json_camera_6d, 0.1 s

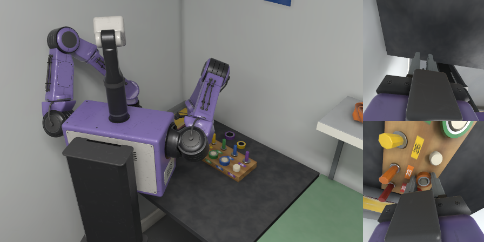R 62 102 1799, 2 82 58, -16 57 -80, 38. L -210 44 1677, 2 82 57, 71 39 -58, 20. Base. Camera 1159, -2 -82 -57
{"right": {"position": [0.062, 0.102, 1.799], "rotation": [0.986, 0.082, -0.144, -0.165, 0.573, -0.803], "gripper": 0.038}, "left": {"position": [-0.210, 0.044, 1.677], "rotation": [0.701, -0.418, 0.578, 0.713, 0.392, -0.582], "gripper": 0.020}, "base": [0.000, 0.000, 0.000]}

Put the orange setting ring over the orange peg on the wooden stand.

{"right": {"position": [0.062, 0.102, 1.799], "rotation": [0.986, 0.082, -0.144, -0.165, 0.572, -0.803], "gripper": 0.054}, "left": {"position": [-0.210, 0.043, 1.677], "rotation": [0.701, -0.418, 0.578, 0.713, 0.392, -0.582], "gripper": 0.020}, "base": [0.000, 0.000, 0.000]}
